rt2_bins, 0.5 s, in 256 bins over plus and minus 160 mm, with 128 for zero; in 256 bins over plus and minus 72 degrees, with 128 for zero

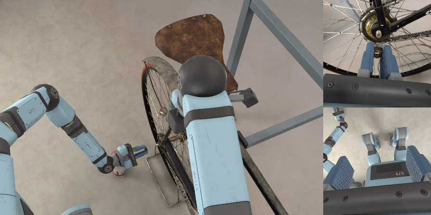R 511 23 1146, 0 0 -100, 0 -100 0, 94. L 557 405 370, 100 2 -2, 0 -77 -63, 15. Camera 299 -262 1751, 25 50 -83, 91 -42 3

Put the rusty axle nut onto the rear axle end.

0 128 128 128 128 128 128 0 130 126 130 126 126 126 255
